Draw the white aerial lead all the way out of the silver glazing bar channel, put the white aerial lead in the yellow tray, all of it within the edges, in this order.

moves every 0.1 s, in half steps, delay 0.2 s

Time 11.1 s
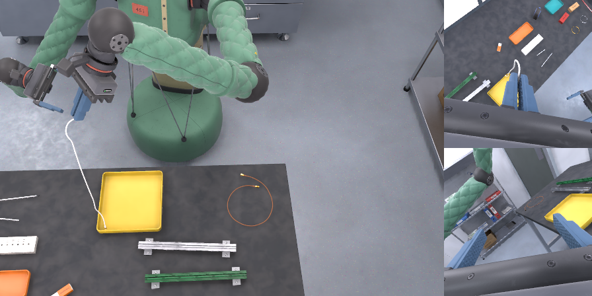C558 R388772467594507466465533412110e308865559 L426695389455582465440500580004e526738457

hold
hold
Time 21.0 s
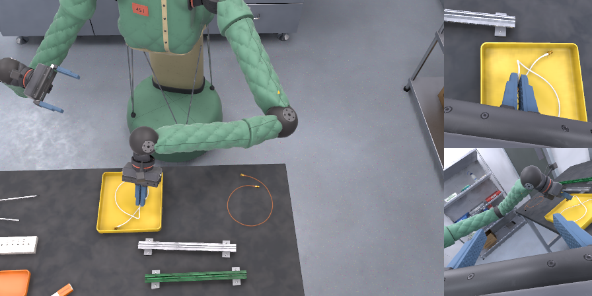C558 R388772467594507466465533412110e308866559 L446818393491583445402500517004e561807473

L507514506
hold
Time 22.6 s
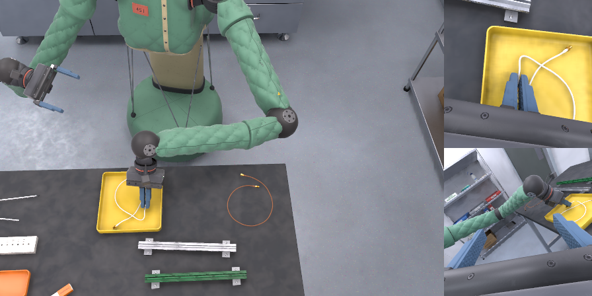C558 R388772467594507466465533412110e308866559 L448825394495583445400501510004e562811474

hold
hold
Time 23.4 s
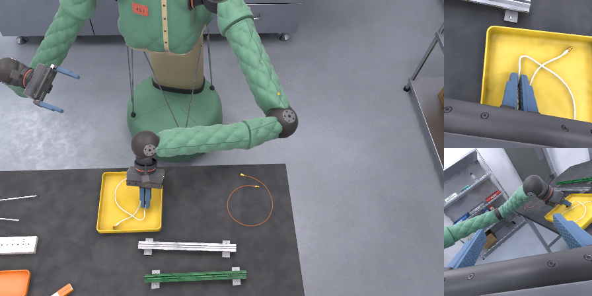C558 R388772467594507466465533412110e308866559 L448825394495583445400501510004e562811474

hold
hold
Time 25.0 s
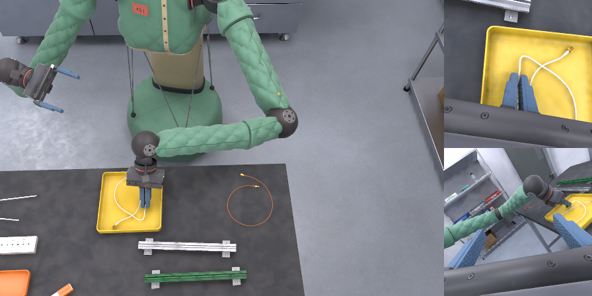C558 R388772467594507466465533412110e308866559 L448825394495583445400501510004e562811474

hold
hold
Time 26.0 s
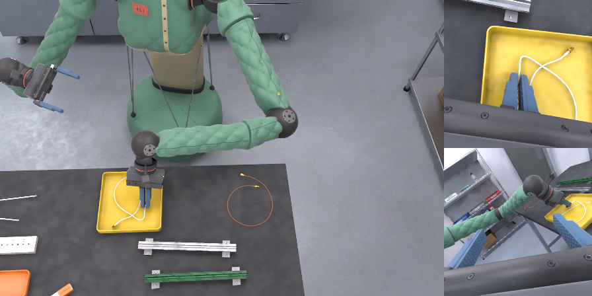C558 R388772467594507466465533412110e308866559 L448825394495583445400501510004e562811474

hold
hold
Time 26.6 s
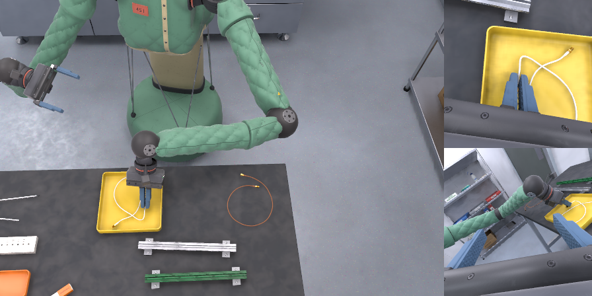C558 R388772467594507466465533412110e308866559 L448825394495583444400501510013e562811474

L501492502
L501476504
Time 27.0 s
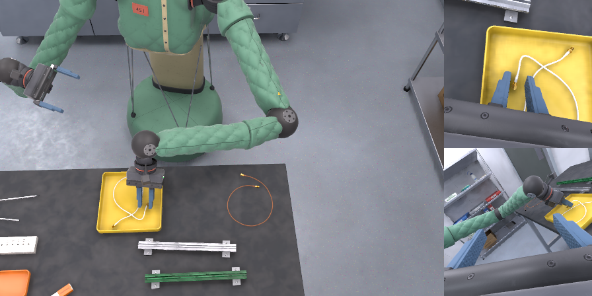C558 R388772467594507466465533412110e308866559 L448825394495583444400500510024e562811474

L504420516500500500540
L504414522500500500540
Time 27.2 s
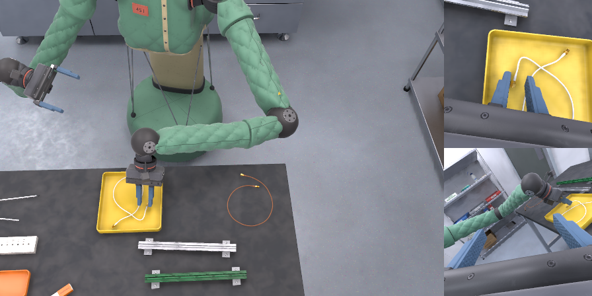C558 R388772467594507466465533412110e308866559 L448822395495583444401500510024e562809474

L503410526500500500540
L504414533502500499528
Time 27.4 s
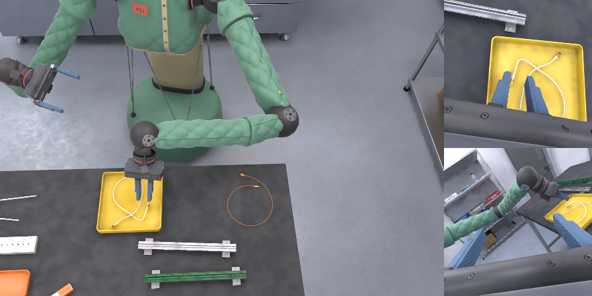C558 R388772467594507466465533412110e308866559 L448812396495583444401500510030e562806472

L504416535
L505424537
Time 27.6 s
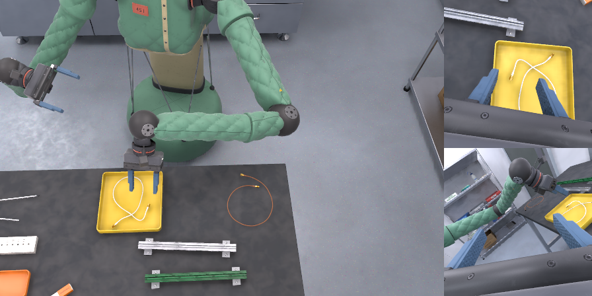C558 R388772467594507466465533412110e308866559 L448803399495583444401500510071e561802471

L504436535e503460490
L505452530e512450493
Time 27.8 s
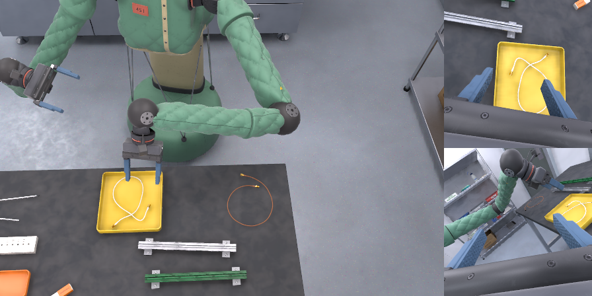C558 R388772467594507466465533412110e308866559 L448796402495583445401501510080e561798469

L504464522e511460496
L502482512e497488497
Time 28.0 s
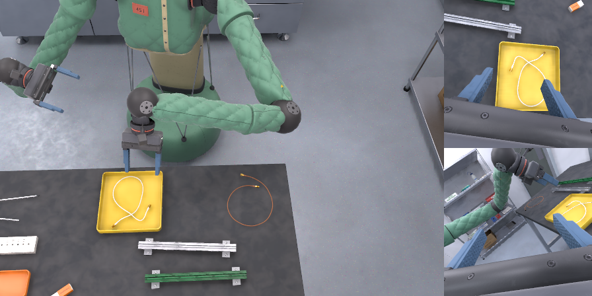C558 R388772467594507466465533412110e308866559 L449788406495583445401500510080e561793468

hold
R501498502
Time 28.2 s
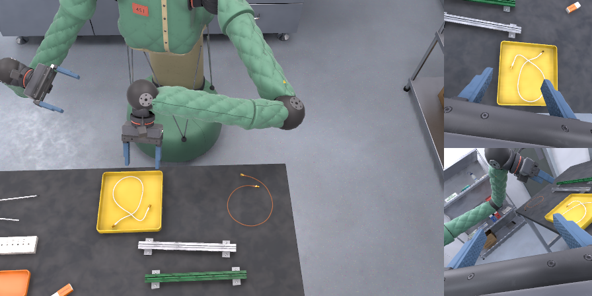C558 R388772467594507466465533412110e308866559 L449783409495583444401501510080e563788468

hold
hold
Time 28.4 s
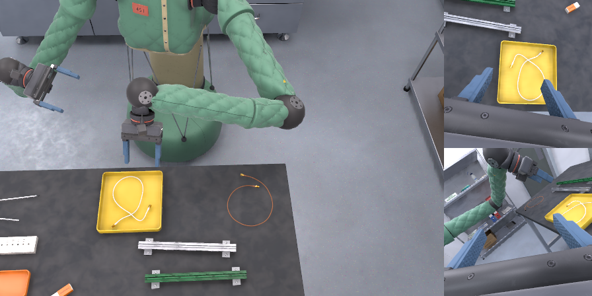C558 R388772467594507466465533412110e308866559 L449782410495583445401501510080e563788468

hold
hold
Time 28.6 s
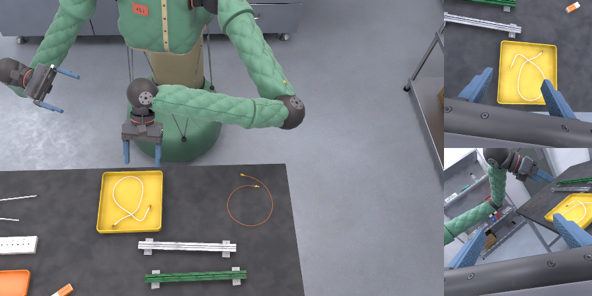C558 R388772467594507466465533412110e308866559 L449783409495583445401501510080e563788468

hold
hold
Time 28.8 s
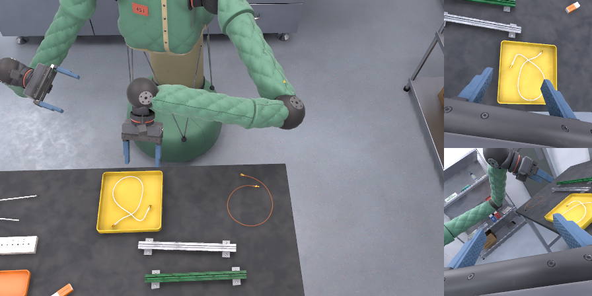C558 R388772467594507466465533412110e308866559 L449783409495583445401501510080e563788468

hold
hold
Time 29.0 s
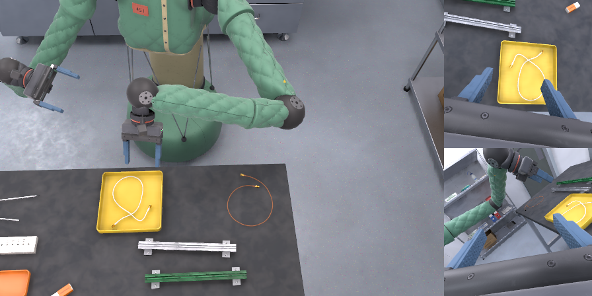C558 R388772467594507466465533412110e308866559 L449783409495583445401501510080e563788468

hold
hold
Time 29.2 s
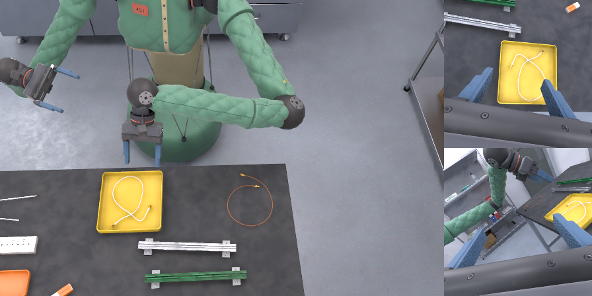C558 R388772467594507466465533412110e308866559 L449783409495583445401501510080e563788468

hold
hold
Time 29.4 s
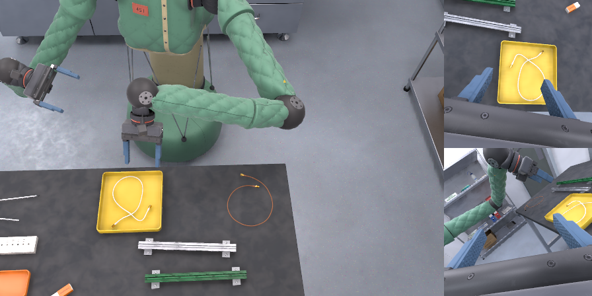C558 R388772467594507466465533412110e308866559 L449783409495583445401501510080e563788468

hold
hold
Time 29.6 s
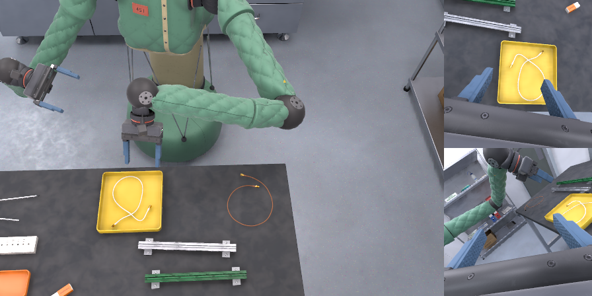C558 R388772467594507466465533412110e308866559 L449783409495583445401501510080e563788468

hold
hold
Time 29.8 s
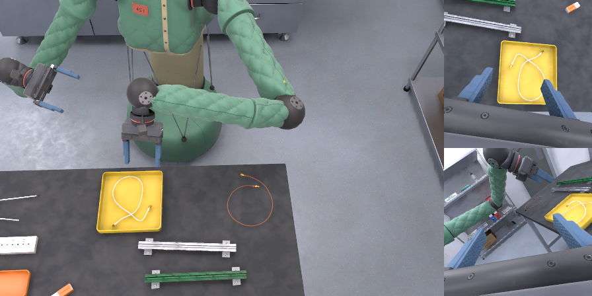C558 R388772467594507466465533412110e308866559 L449783409495583445401501510080e563788468

hold
hold
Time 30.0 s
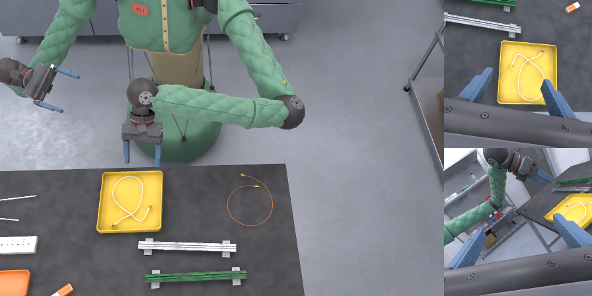C558 R388772467594507466465533412110e308866559 L449783409495583445401501510080e563788468

hold
hold
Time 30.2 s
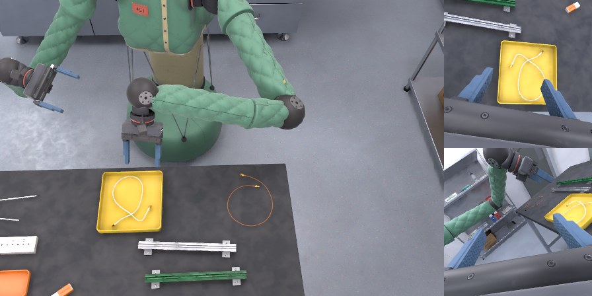C558 R388772467594507466465533412110e308866559 L449783409495583445401501510080e563788468

hold
hold
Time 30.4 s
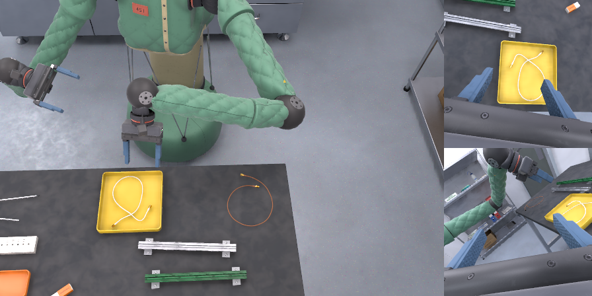C558 R388772467594507466465533412110e308866559 L449783409495583445401501510080e563788468

done
